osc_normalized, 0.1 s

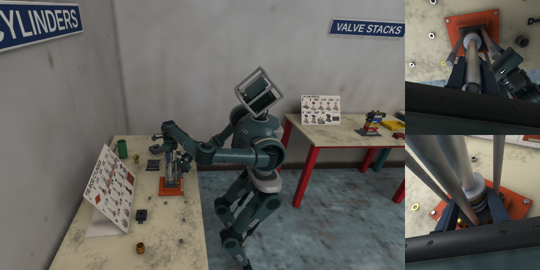R 505 -6 60, 60 60 -52, 70 -71 -1, 47. L 519 6 207, -1 0 -100, -37 -93 0, 25. Base. Camera 484 1091 967, -12 -87 -48, -99 10 5

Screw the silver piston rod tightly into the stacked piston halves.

[0.000, 0.000, 0.000, 0.000, 0.000, 0.000, 0.28, 0.000, 0.000, 0.000, 0.000, 0.000, 0.000, 1.00, 0.000, 0.000, 0.000]
